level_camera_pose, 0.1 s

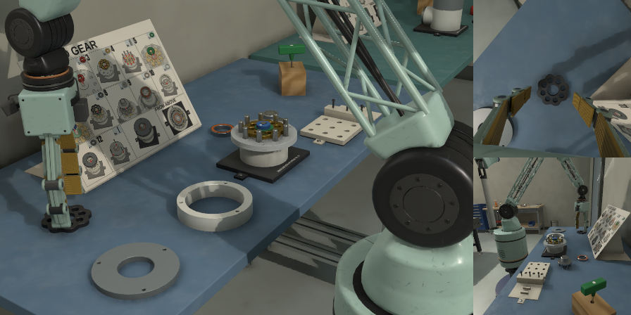R -336 609 1070, 1 100 0, -4 0 100, 114. Base. Camera 653, -1 44 90, 100 2 0
R416652518501600500496500600114 B500500500

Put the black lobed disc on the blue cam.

R415654518500600500496500600114
